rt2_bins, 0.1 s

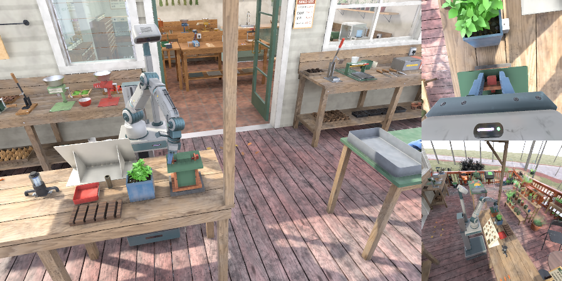R 554 212 200, 0 -27 -96, -100 1 0, 34. Base. Camera 1790 224 1034, -85 16 -51, 20 98 -3

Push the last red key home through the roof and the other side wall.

0 128 128 132 128 128 128 176 128 128 128
